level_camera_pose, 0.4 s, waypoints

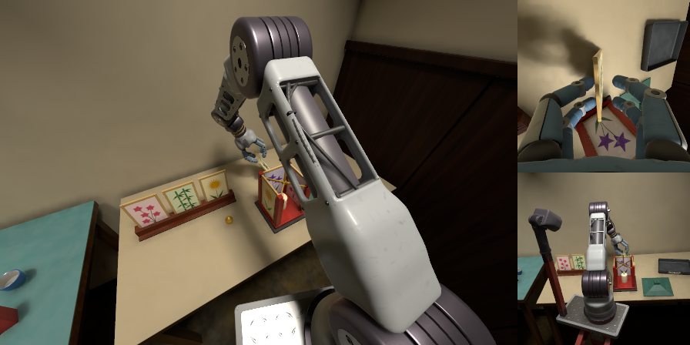R -2 493 641, 49 87 12, 84 -50 20, 25, tips 18 -21 146, 18 21 147, -18 21 146, -18 -20 146. Base. Head -9 43. Camera 1402, 0 69 73, 100 0 0
R500623410549587512584450520025t500500500i500500500m500500500r500500500 B500500500 E500500

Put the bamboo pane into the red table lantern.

R499627410549586512584450520028t500499500i500501500m500501500r500498500
